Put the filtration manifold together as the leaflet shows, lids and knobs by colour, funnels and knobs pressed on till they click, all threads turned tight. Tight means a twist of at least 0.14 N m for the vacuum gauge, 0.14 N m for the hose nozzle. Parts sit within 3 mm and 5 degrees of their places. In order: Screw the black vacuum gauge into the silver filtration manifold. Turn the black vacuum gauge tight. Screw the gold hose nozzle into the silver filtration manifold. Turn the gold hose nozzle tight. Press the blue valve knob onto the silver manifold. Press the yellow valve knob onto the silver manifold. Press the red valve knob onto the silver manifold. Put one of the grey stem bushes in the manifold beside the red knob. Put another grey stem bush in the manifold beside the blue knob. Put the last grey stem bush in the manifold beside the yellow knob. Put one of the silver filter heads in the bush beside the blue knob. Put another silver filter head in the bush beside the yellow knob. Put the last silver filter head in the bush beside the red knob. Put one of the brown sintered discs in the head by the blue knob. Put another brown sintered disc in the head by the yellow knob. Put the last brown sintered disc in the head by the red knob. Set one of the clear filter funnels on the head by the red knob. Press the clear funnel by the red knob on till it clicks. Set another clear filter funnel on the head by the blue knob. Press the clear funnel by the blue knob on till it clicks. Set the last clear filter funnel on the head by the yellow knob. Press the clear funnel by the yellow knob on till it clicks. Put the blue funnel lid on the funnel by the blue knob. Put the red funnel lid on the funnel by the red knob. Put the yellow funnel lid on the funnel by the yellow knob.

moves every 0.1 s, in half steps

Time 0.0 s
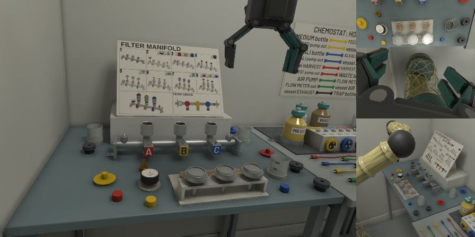C516 R542508370500600500600500493112e661431368

hold
B500500504
B500500513
B500500526
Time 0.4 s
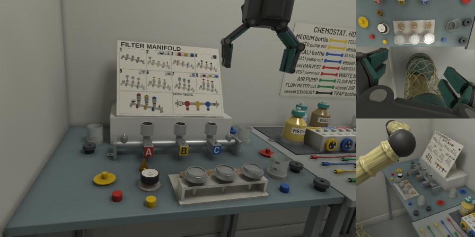C516 R539508368500600500600500496112e659431369

R497500500 B500500538
R496500498 B500500549
B500500559
B500500567
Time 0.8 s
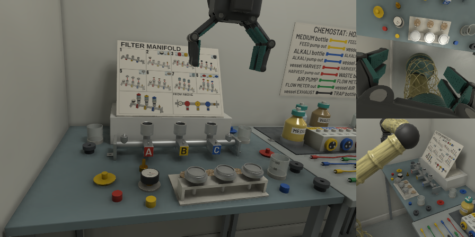C516 R519508358500600499599500512112e640431377

R497500500 B500500572
B500500575
R499500498 B500500575
B500500574
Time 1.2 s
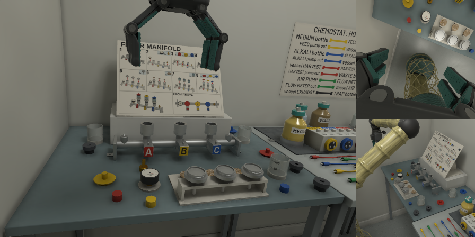C516 R495508338500600500594500534112e609431385

B500500570
B500500564
B500500555
B500500545
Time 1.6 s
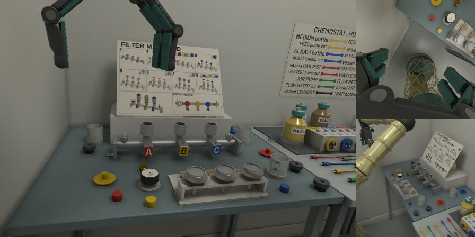C516 R480508319501600500586500550112e582431385

R501500502 B500500534
B500500522
R501500502
R504498502
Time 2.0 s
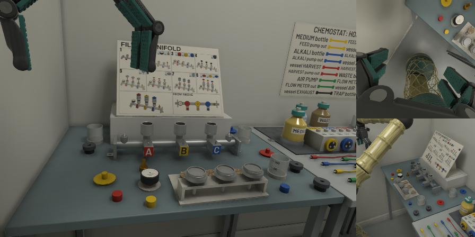C516 R476508313500600500583500555112e572431384

hold
hold
hold
R501514517500488500500
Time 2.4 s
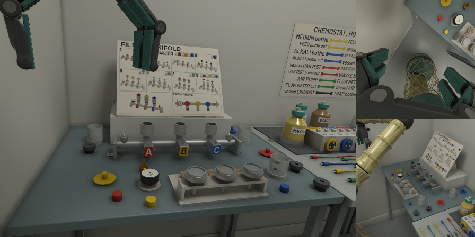C516 R476508314500600500583500556112e572431384

R506532539500476500460
R509550562500474500460
R512562575500474500460
R511568581500472500469
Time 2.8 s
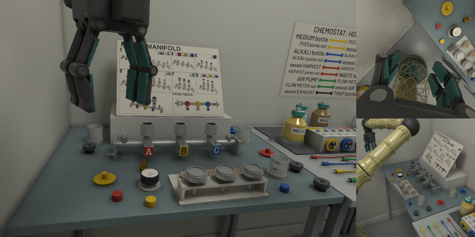C516 R478520328500600499570500572067e577441393

R511570584500472500500
R512570585500474500500
R512570585501474502500
R511568584501472502500
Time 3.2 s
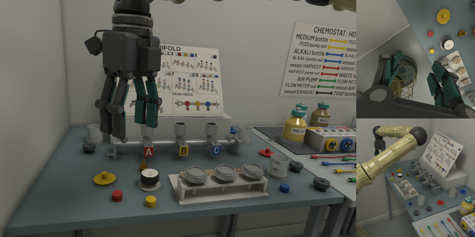C516 R481536347500600499553501585068e584454403

R512568582503472500500
R511568584502474499500
R511570584500474500500
R512570582501474502500
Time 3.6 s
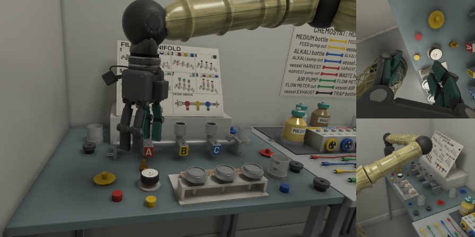C516 R484551365500600499535501594068e592466410

R512570582503474500500
R510574574502472499500
R507578563500474500500
R504570537501486502500
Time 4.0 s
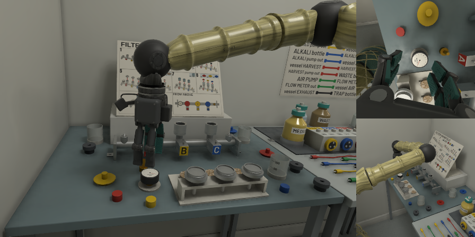C516 R486568380501600499516501599068e597477414

R503554516501496502500
R500528503
hold
hold
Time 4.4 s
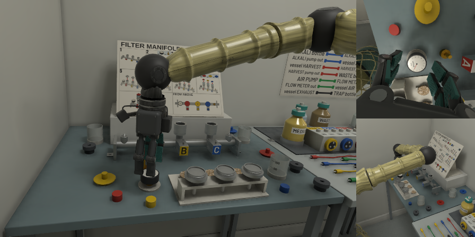C516 R486573381500600500515500599068e597481415

R502500499
hold
hold
R499498498
hold
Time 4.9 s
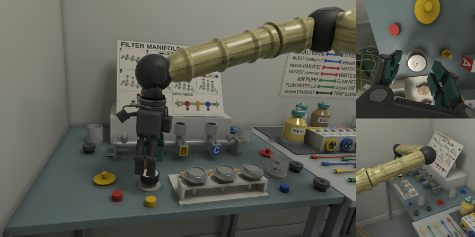C516 R486573381500600500515500599068e597480415

R499500498
R499500498
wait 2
R503512503
R504524505
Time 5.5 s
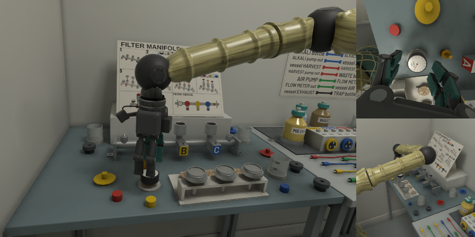C516 R486574381500600500515500599068e597481415

R504528505
R501526502
R502522499
R500516500
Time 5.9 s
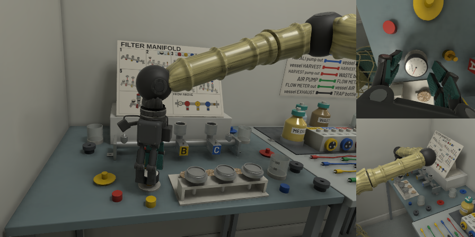C516 R487580382500600500516500599068e597484415

R500508500
hold
R499500498500500500474
hold
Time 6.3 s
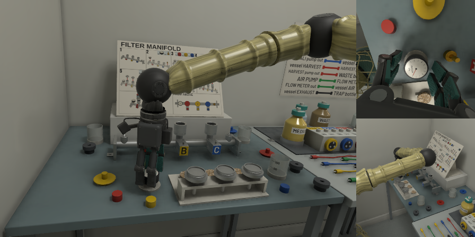C516 R487581382500600500516500599067e597484415

hold
R500498500
hold
hold
R500500500500500500493
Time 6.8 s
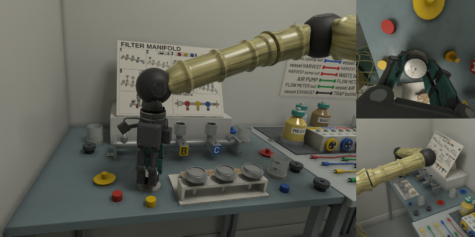C516 R487581382500600500516500599047e597484415

R500496500500500500504
R500482500500502500500
R497464503500504500500
R485444520500508500500
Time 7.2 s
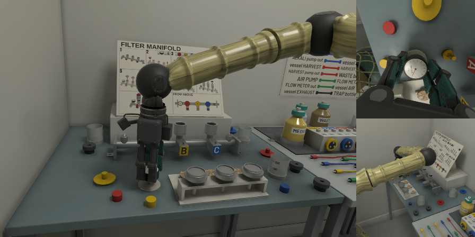C516 R486577382500600499517501599047e597482415

R473430540502510499500
R459432561502512499500
R451440573500516500500e481488492
R446442579500516500500
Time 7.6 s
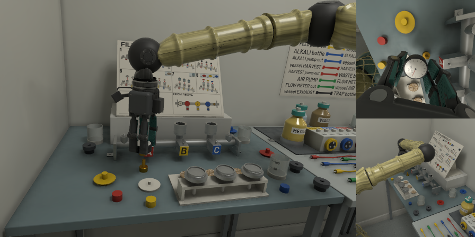C516 R478563395500600499526500596047e594477413

R446448582501514502500
R442452585501514502500
R442464585503512500500
R444488586503510500500
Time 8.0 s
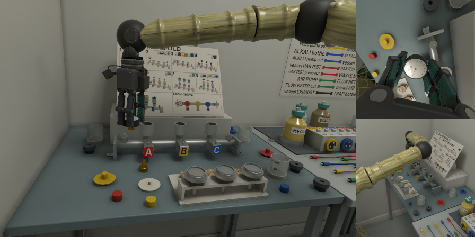C516 R466553413501600499536501593047e585476410

R447512578
R468534549
R488546520
R500532503
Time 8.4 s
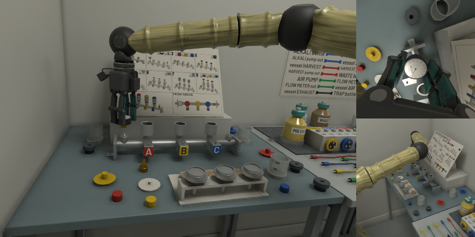C516 R459559425500600499539500592047e577482408

hold
hold
R499500498500502500500
hold
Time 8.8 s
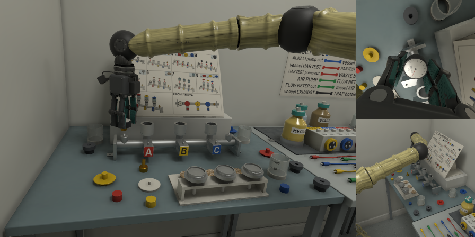C516 R459560425500600500539500592047e577482408

hold
R502500499
R502504499
R504508499
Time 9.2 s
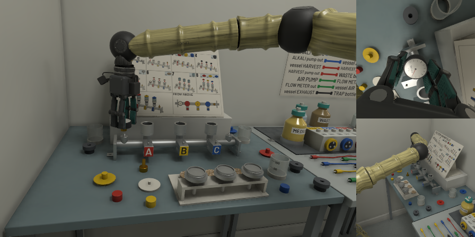C516 R459561425500600500539500592047e577483408

R504510499
R502510499
R500510500
R500510500
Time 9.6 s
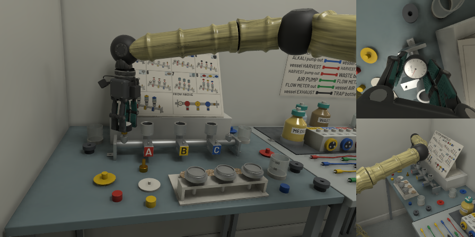C516 R459564425500600500539500592047e577484408

R500510500
R500510500
R500508500
R500500500
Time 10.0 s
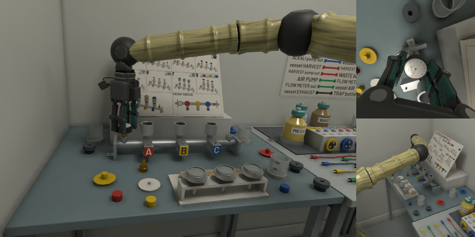C516 R459565424500600500539500592047e577485408

hold
hold
hold
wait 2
R498500501500542500500
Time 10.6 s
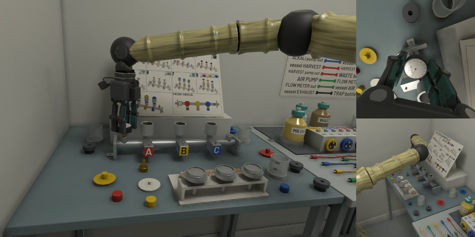C516 R459565424500600500543500590047e577485408

R498500501500584500500
R500500500500600500500
R500500500500602500500
R500500500500602500500
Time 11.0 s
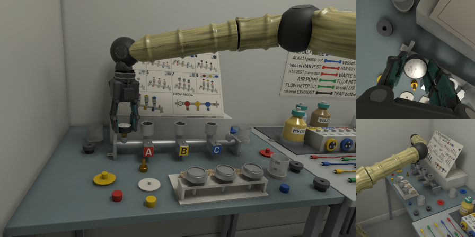C516 R459565424500600500593500537047e577482408

R500500500500602500500
R500500500500600500500
R500500500500600500500
R500500500500600500500
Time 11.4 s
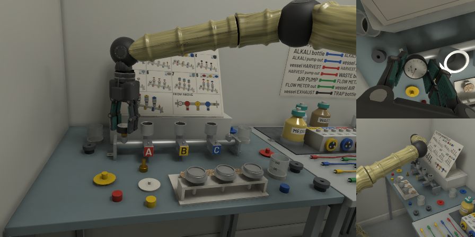C516 R459565424500600500593500462047e576479407

R500498500500602500500
R500498500500602500500
R500498500500600500500
R500498500500600500500
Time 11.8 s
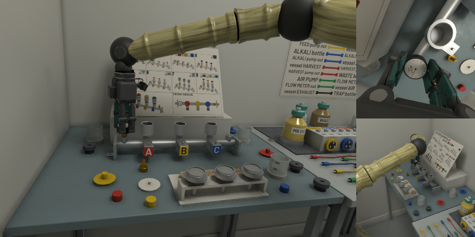C516 R459565424500600500540500409047e574475405

R500498500500604500500
R500498500501606502500e492474491
R500498500501606502500
R500498500500606500500
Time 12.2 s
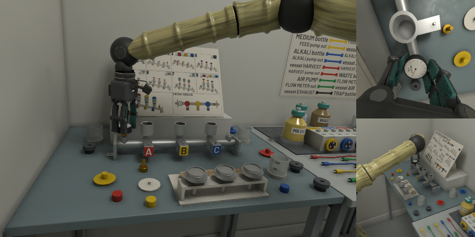C516 R459565424500600500462500407047e573471404

R500498500500606500500e487468484
R500498500500606500500
R500498500500606500500
R500498500500606500500
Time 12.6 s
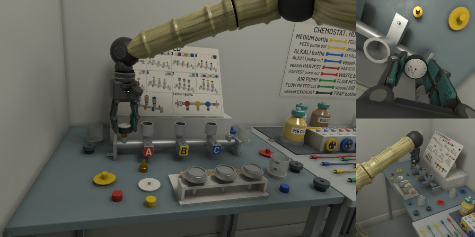C516 R459565424500600500407500463047e570465400

R500498500500606500500
R500498500500606500500
R500498500500606500500
R500498500500606500500
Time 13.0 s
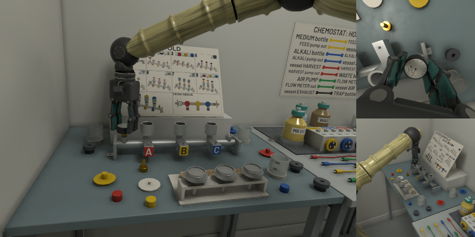C516 R459565424500600499409500542047e567459397

R500498500500604500500
R499498498500604500500e477468472
R499498498500606500500
R499496498502606499500
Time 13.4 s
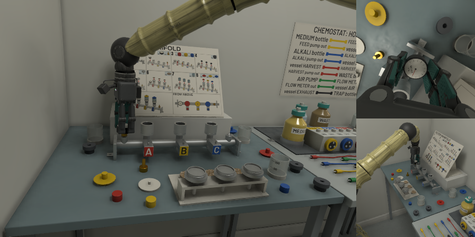C516 R459565424500600499467500594047e563453391

R500496500502606499500
R500496500500586500500
R500496500500544500500
hold
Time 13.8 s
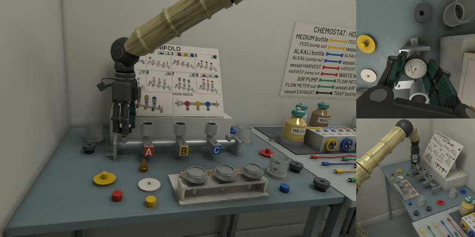C516 R459565424500600500516500599047e559449387

hold
R498496501500500500510
R498496501500500500508
hold
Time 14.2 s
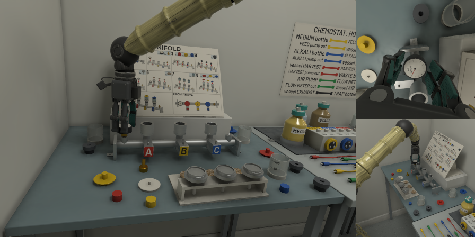C516 R459564425500600500516500599055e559449387

R500502497
R500502497500498500500
R500502497502484499500
R500502500502468499500
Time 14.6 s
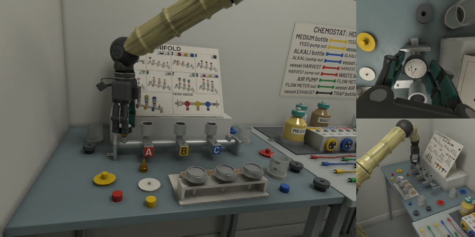C516 R459565424500600500508500600056e559449387

R500502500500438500500
R500500500500410500500
R501500502500398500500
R500500500500396500500
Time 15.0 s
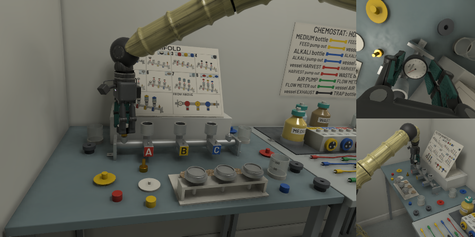C516 R459565425500600500444500583056e563454392

R500500500500396500500e518524522
R500500497500396500500
R499498498500396500500
R500500500500396500500
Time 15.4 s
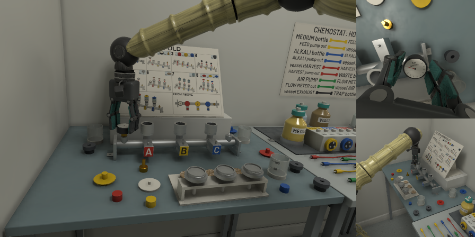C516 R459565424500600500402500518056e567459397

R500502500500396500500
R500500500500396500500
R500500497500396500500
R500500500502396499500
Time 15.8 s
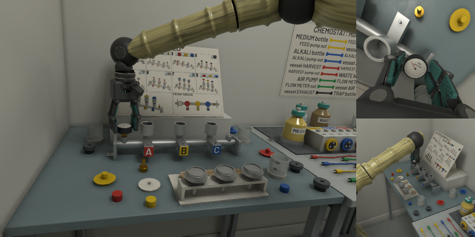C516 R459565424500600500418500443056e571466401

R500500500502396499500
R499500498500396500500
R500500500500396500500e508518509
R503500500499394498500
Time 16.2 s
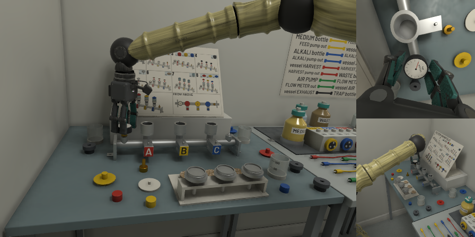C516 R459565425500600500484500401056e573471404

R500498500499394498500
R499500498500396500500
R499502498500396500500
R500500500500396500500
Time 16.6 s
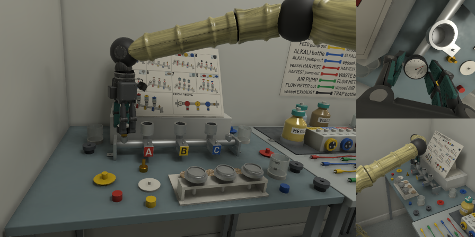C516 R459565425500600500559500420056e574476405

R500500500500396500500
R502500499500400500500
R499500498500434500500
R499500498
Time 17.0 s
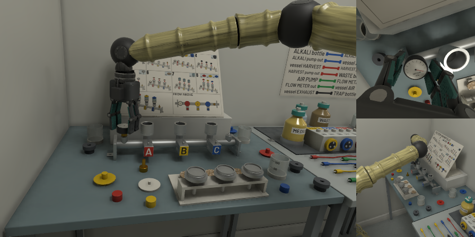C516 R459565425500600500594500466056e576479407

hold
R502500499500500500500
hold
R500498500500500500486
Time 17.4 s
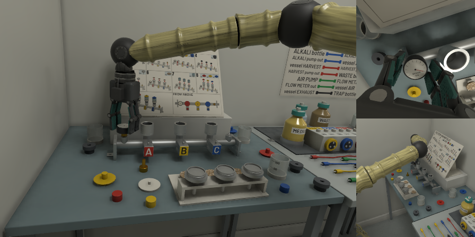C516 R460565425500600500594500466056e576479407

hold
hold
hold
R499500498500506500500
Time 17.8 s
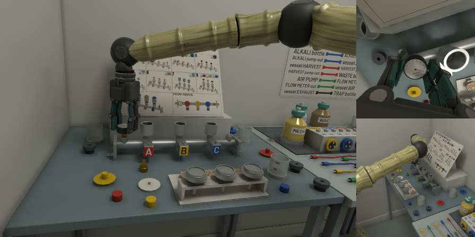C516 R459565425500600500594500466048e576479407

R499500498500540500493
R499500498500580500504
R499500498500598500500
R499500498500602500500
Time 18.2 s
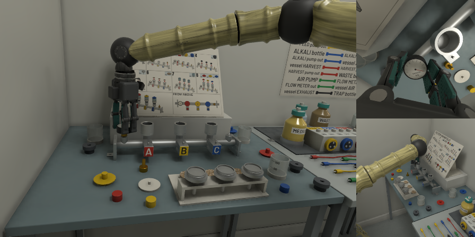C516 R460565424500600500559500419048e575477406

R499500498500604500500e491472489
R497500500500604500500
R497500500500602500500
R498500501500602500500
